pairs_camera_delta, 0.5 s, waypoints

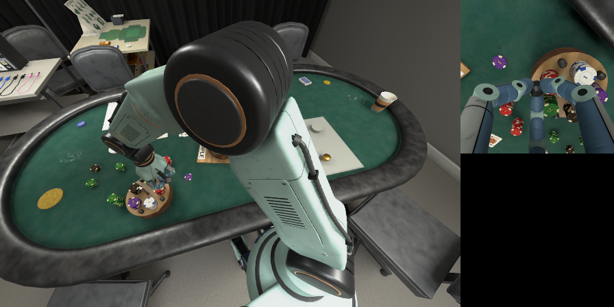R -257 104 589, 1 58 82, -92 33 -22, 10, tips 0 -14 145, 11 6 145, -11 6 145. Base. Camera 1477, 0 -56 -83

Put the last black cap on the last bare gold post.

position x=-151 y=+33 z=-20 rotation rx=-0.5 ry=+2.4 rz=+4.8 grip=+7 thumb thumb_x=+0 thumb_y=+23 thumb_z=-14 index index_x=-27 index_y=-17 index_z=-21 middle middle_x=+28 middle_y=-16 middle_z=-23 | base forward=+0 left=+0 turn_left=+0.0
